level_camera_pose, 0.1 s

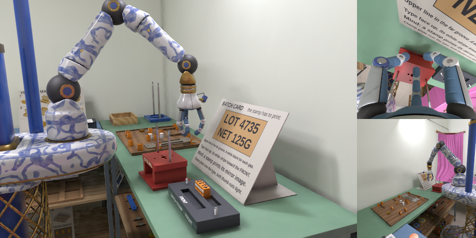R 34 262 1130, 0 100 2, 26 2 -97, 34, tips 0 -25 146, 22 12 146, -22 12 147. Base. Camera 422, -1 18 98, 100 3 0
R508566533500600502526502403034t500500500i500500500m500500500 B500500500

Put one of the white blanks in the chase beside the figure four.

R504568546500600502543502410035t500501500
